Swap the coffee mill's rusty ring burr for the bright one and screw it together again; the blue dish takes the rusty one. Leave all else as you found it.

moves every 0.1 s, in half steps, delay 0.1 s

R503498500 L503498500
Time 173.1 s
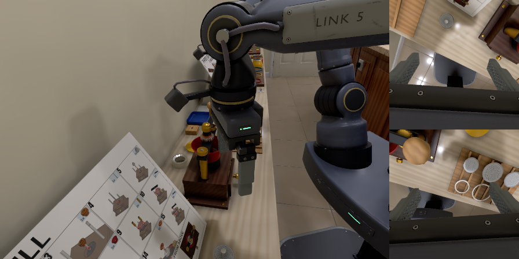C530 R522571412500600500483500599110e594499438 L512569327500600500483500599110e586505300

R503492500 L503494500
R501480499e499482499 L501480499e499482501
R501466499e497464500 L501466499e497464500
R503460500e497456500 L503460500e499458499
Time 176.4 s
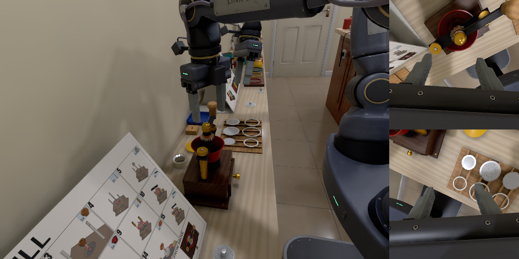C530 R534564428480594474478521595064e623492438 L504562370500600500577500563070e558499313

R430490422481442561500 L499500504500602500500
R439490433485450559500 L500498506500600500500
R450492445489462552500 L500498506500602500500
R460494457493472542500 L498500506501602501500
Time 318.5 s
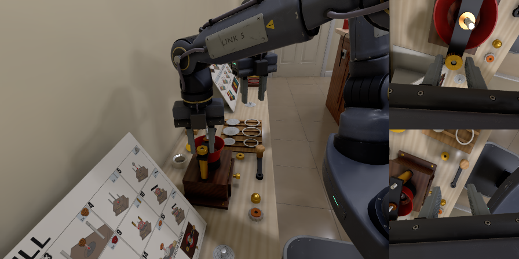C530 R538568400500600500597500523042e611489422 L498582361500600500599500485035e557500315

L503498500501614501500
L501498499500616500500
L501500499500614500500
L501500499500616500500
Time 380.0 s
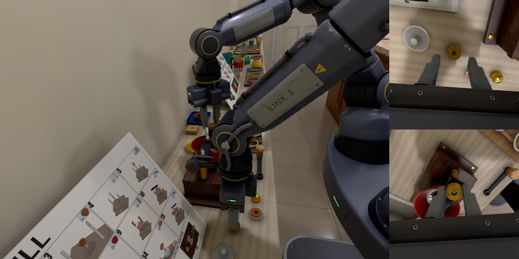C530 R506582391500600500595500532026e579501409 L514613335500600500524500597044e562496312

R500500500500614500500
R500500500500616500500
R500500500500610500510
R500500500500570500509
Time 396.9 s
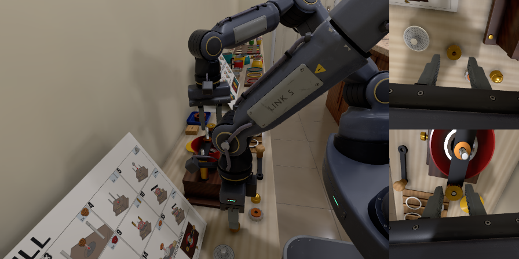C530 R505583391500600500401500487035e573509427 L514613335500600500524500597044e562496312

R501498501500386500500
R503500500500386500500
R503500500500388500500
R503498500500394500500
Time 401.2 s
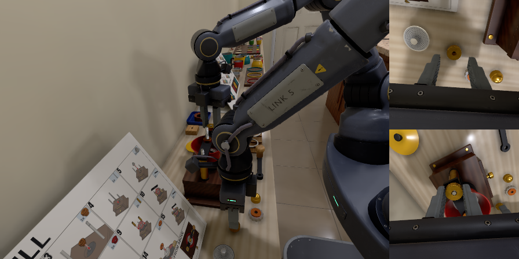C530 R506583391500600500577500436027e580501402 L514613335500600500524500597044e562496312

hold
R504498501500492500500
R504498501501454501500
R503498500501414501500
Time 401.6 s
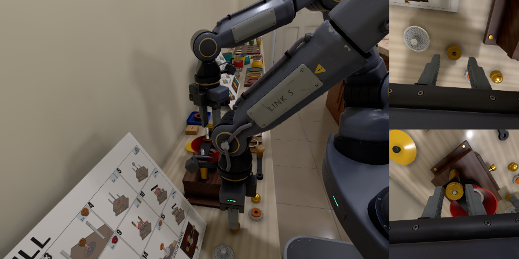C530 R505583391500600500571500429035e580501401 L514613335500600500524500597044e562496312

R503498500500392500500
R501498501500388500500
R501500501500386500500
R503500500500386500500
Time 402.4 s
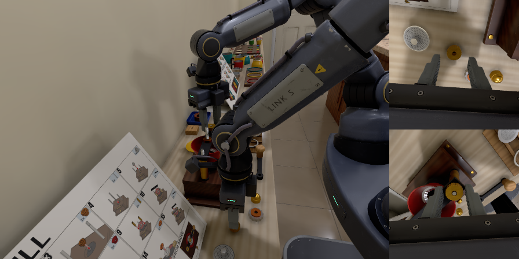C530 R505583391500600500574500567035e578502412 L514613335500600500524500597044e562496312

R501498499500386500500
R503500500500386500500
R501500501500386500500
R501498501500388500500
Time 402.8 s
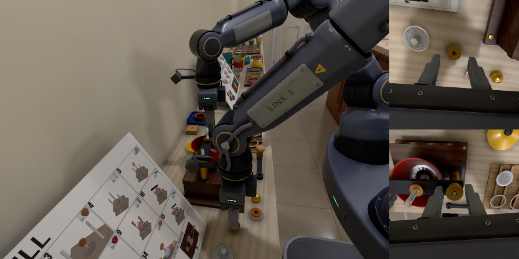C530 R505583391500600500503500600035e577504418 L514613335500600500524500597044e562496312

R503498500500386500500
R503500500500384500500
R503500500500384500500
R501498499500388500500e487518526
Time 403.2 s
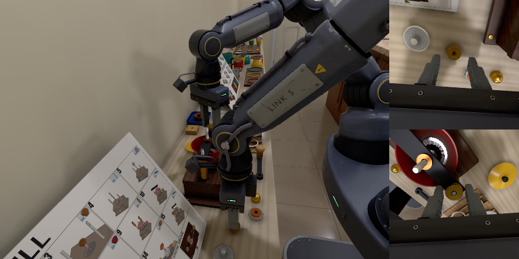C530 R505583391500600500429500570035e575506423 L514613335500600500524500597044e562496312

R503498500500388500500
R501500501500388500500
R503500500500388500500
R501498499499388501500
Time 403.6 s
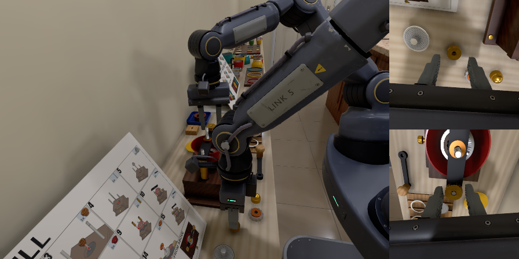C530 R505583391501600500400501496035e573509428 L514613335500600500524500597044e562496312

R503498500499386501500
R501500501500384500500
R503500500501388501500
R501498499500396500500
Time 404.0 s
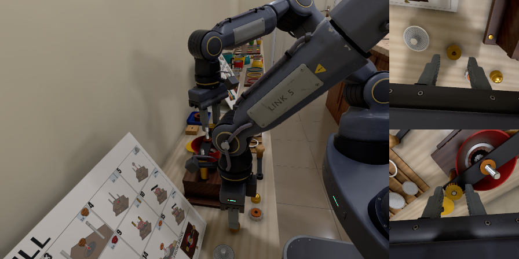C530 R505583391501600500435500424035e571513432 L514613335500600500524500597044e562496312

R503498500500430500500
hold
hold
R503498500500500500482
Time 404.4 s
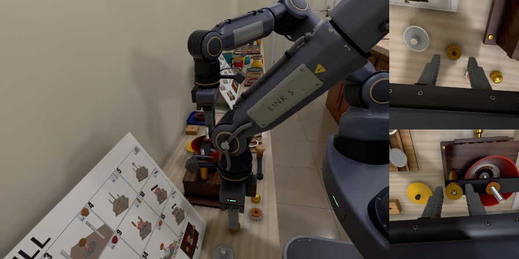C530 R505583391500600500479500402035e570515434 L514613335500600500524500597044e562496312

hold
hold
hold
hold
hold
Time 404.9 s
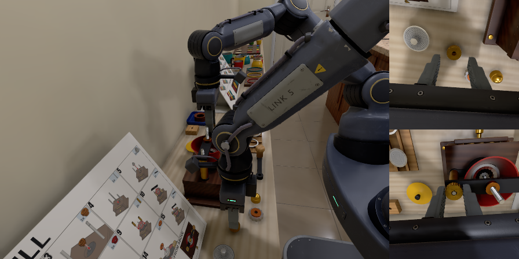C530 R505583391501600500479500402027e570515434 L514613335500600500524500597044e562496312

hold
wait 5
R501500501500546500500
R501500501500592500500
R501500501501612501500
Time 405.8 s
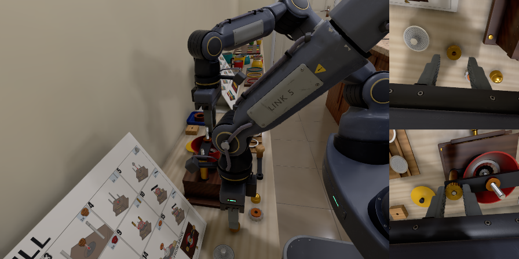C530 R505583391501600500459500409026e570514433 L514613335500600500524500597044e562496312

R501500501501612501500e508488485
R501500501500614500500
R501500501500612500500
R501500501501612501500
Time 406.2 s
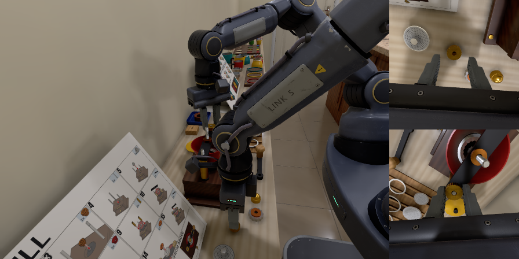C530 R505583391500600499406500466026e572511430 L514613335500600500524500597044e562497312

R501500501501616501500
R501500501500614500500
R501500501500612500500
R501500501500612500500
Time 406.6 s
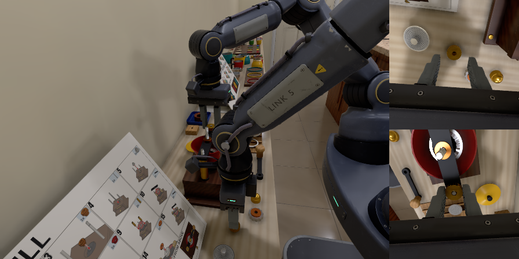C530 R506583391500600500407500538026e574508425 L514613335500600500524500597044e562497312

R501500501500614500500
R501500501500612500500
R501500501500612500500
R501500501500614500500
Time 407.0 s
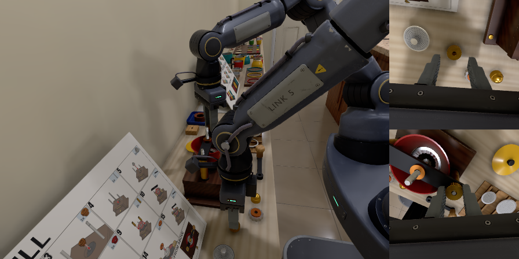C530 R506583391500600500463500593026e576505420 L514613335500600500524500597044e562497312

R501500501500614500500
R501500501500612500500
R501500501500614500500
R501500501500614500500
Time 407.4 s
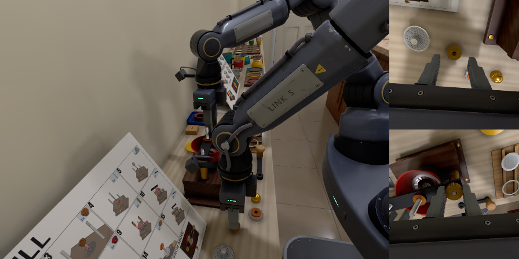C530 R506583391500600500552500585026e577503415 L514613335500600500524500597044e562497312

R501500501500612500500e500498479
R501500501501614499500
R501500501501614499500
R501500501500612500500
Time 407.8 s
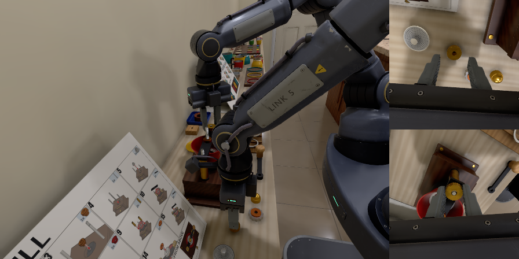C530 R506583391500600500595500531026e578502410 L514613335500600500524500597044e562497312

R501500501500612500500
R501498501500490500500
hold
R503498500
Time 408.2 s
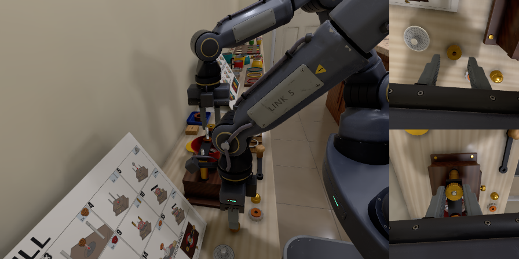C530 R506583391500600500600500493026e579501406 L514613335500600500524500597044e562497312

hold
hold
L503508500
L501518501
L500532500
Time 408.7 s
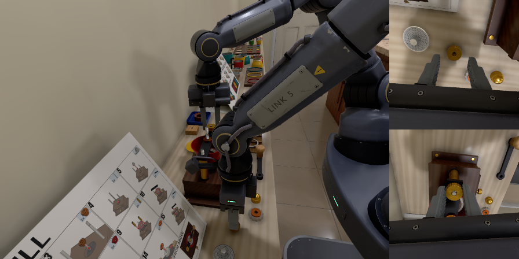C530 R506583391500600500600500495026e579501407 L514614335500600500524500597044e562497312

L500538500
L503534500
L503520500
L503508500
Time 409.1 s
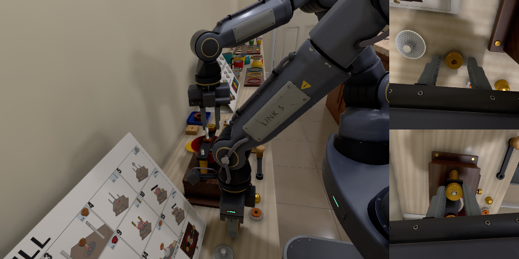C530 R506583391500600500600500495026e579501407 L514621335500600500524500597044e557500315

hold
hold
R503498500500500500516 L500498500500500500473
hold
hold
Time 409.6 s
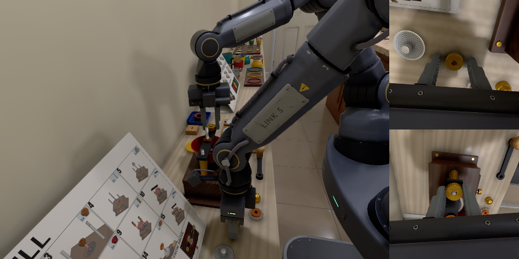C530 R506583391500600500600500495026e579501407 L514622335500600500524500597044e556500315

hold
hold
hold
L503500500
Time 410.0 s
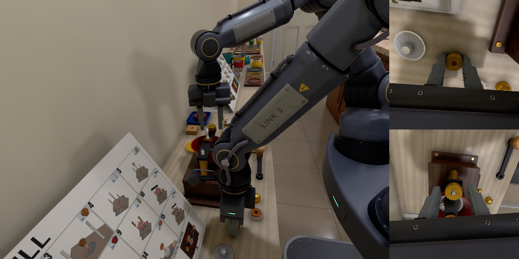C530 R506583391500600500600500496042e579501407 L514622335500600500524500597026e556500315

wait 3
R501486501 L503486500
R501472501500498500508 L503472500500496500500
R503462500497492503500 L500456503500478500500
R506460500495482506500 L499446504500458500500
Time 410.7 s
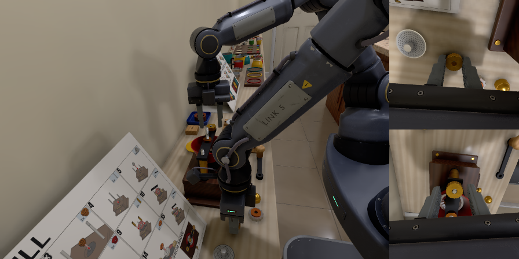C530 R505582391500600500600500496042e580501407 L514620335500600500524500597026e558499314

R517468505491462510500 L495432512500434500500
R530480511487440515500 L490420520500414500500
R549502517484424524500 L484416531499404501500
R564518524485414529500 L477418538500400500500
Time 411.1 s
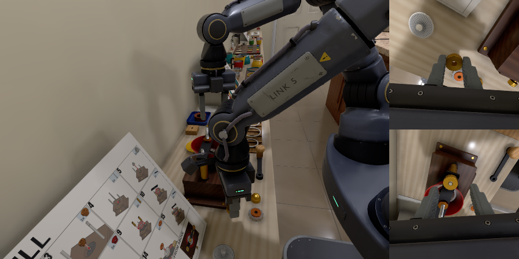C530 R509574391494600493597508522050e586497414 L513606337500600500479500598026e566494315

R575528526488410535500 L473418543500398500500
R578534529491412537500 L470420546500398500500
R577536528494416540500 L473424546500404500500
R575534526496420541500 L474430544500408500500
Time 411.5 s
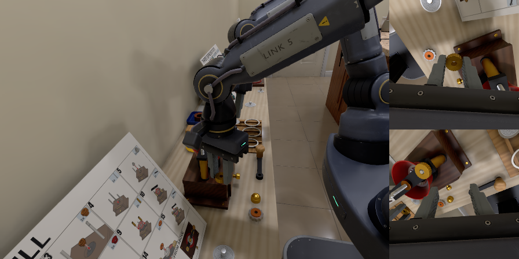C530 R523580397480595476562531572050e604493429 L507589346500600500419500559026e572493322

R568530523498430541500 L478446534500420500500
R564530522501436541500 L481458528500426500500
R558528519504440541500 L484470524500434500500
R549530517505444542500e535506520 L490484518500446500500
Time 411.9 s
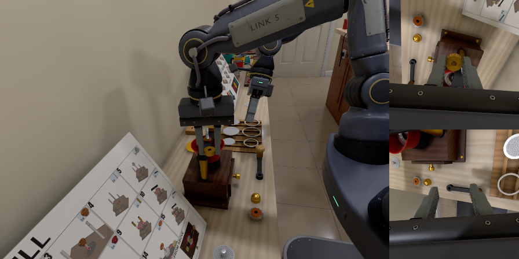C530 R537587402469587461507543590050e619492437 L502577354500600500400500503026e573495330

R541534514505446542500e522510527 L495496512500458500500
R538538512507448543500e509516535 L496502507500464500500
R530540508510450543500e500524548 L499506504500472500500
R525544508508452545500e496536568 L499506499500480503500
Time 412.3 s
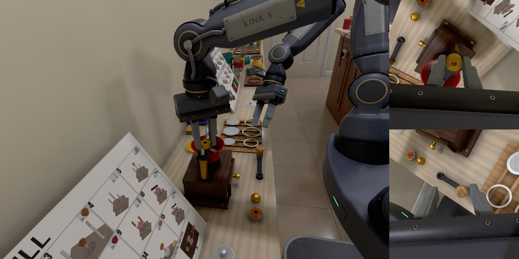C530 R546594405461578451461535585050e625494442 L500575357501600500405501469026e573496336

R519546506508456545500e491550583 L500506500500488503500
R513546503510462543500e493562590 L501504499500494500500
R507540501509468538500e497568585
R504526498507478525500e500554561
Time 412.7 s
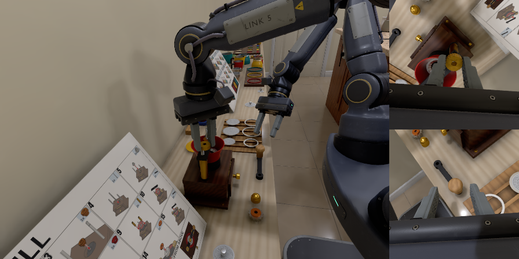C530 R549604406455568442429512569050e623504458 L500577358500600500409500459026e573497337

R503516497505488515500 L501498499
hold
hold
hold
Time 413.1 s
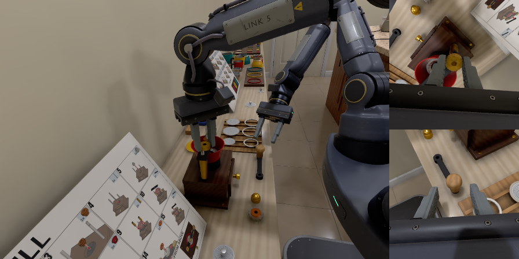C530 R550608406453564440421500562050e624512467 L500577358500600500409500459026e573497337

hold
hold
R500500497 L501498496
hold
hold
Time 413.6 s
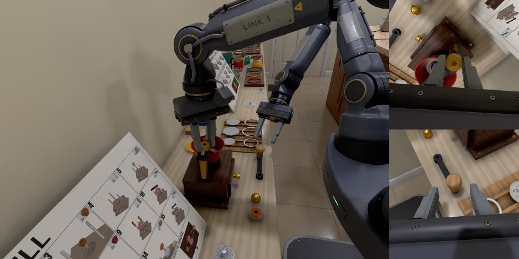C530 R550608406453564440421500562050e624512467 L500577358500600500409500460026e573497337

hold
L498504506
L494508513
L494510516
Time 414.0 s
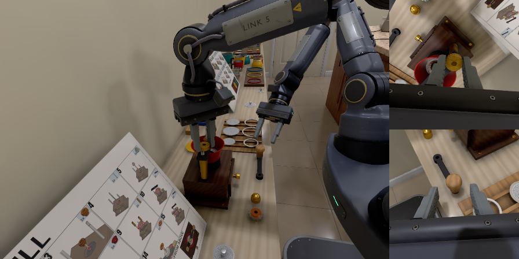C530 R550608406453564440421500562050e623512467 L500577358500600500409500459026e572497337

L495508514
L498510509
L499510501
hold
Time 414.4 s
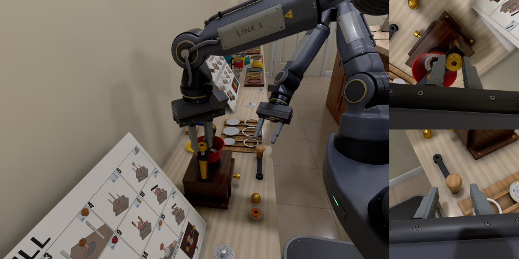C530 R550608406453564440421500562050e623512467 L498580361500600500409500459026e571499340

L503500497
hold
hold
L501502499
L501506499
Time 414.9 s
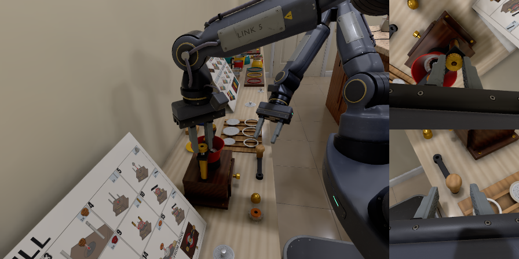C530 R550608406453564440421500562050e623512467 L498580361500600500409500459026e570499340

L503508497
L503506497500506500500
L501502499503544500500
L501502499501586499500
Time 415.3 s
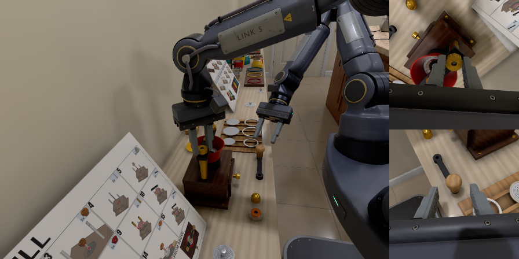C530 R550608406453564440421500562050e623512467 L498582361500600500407500463026e570499340

L501502499500610500500
L501502499500614500500e487496472
L503502497500614500500
L503502497500612500500
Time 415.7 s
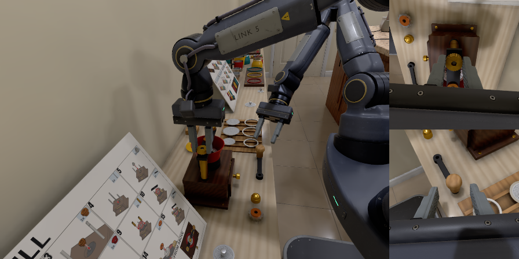C530 R550608406453564440421500562050e623512467 L498582361500600500408500538026e568498334

L503502497501616499500
L504502498500616500500
L504502498500614500500
L504500498499614499500
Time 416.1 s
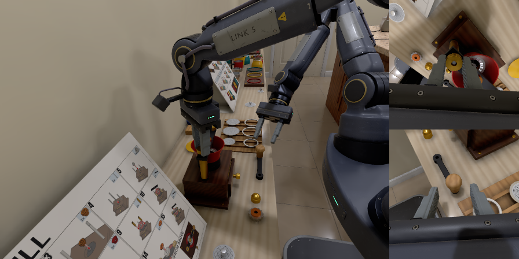C530 R549608406453564440421500562050e623513467 L498582361499600500464500593026e565497327

L503500497499616499500
L503500497500616497500
L503500497499614499500
L503500497500614500500
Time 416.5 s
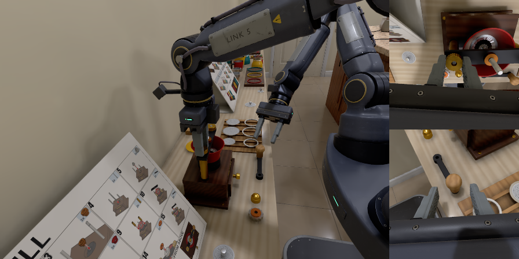C530 R550608406453564440421500562050e623512467 L498582361500600500545500589026e561498321

L503500497500612500500
L503500497500612500500
L503500497500614500500
L503500497500614500500
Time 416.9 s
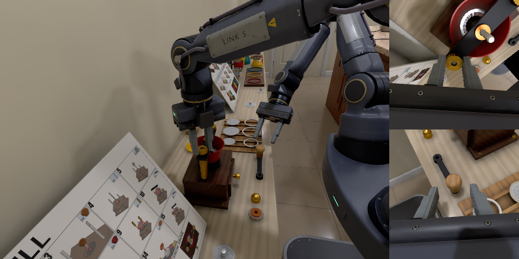C530 R550608406453564440421500562050e623512467 L498582361500600500596500529026e558499316

L503500497500614500500e489508485
L503500497500612500500
L503500497500614500500
L503500497500614500500
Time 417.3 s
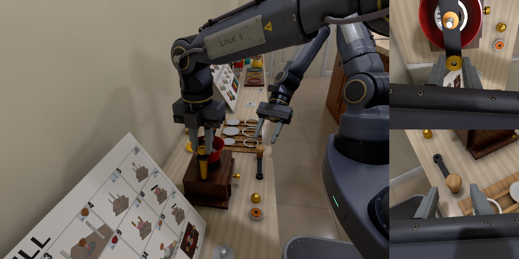C530 R550608406453564440421500562050e624512467 L498582361500600500587500451026e556500312

L503500497500616500500
L501500496500616500500
L501500496500612500500
L503500497500606500510
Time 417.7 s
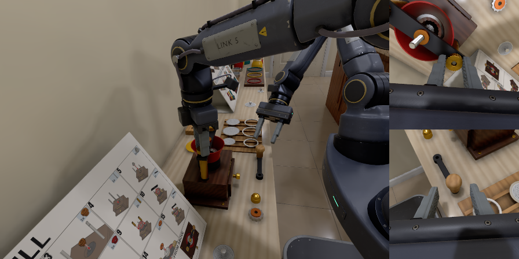C530 R550608406453564440421500562050e624512467 L498582361500600500522500403026e553502308

L503500497500566500509
L501500499500528500500
hold
L501498499500492500500
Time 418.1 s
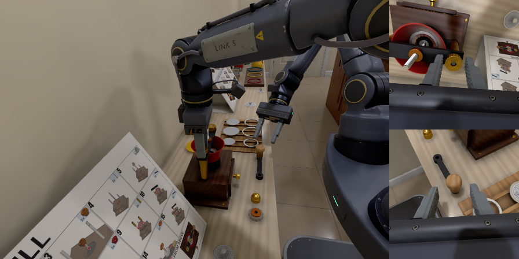C530 R550608406453564440421500562050e624512467 L498582361500600500482500402035e551504306

L501498499500454500500
L501498499500414500500
L501498499500390500500
L501498499500384500500
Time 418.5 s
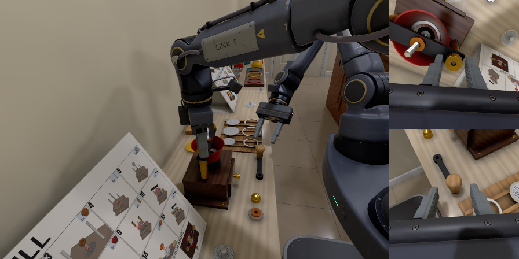C530 R550608406453564440421500562050e624512467 L498582361500600500512500401035e552503307

L501498499499384501500
L501498499499388501500
L501500499500388500500
L501500499500386500500e516490525
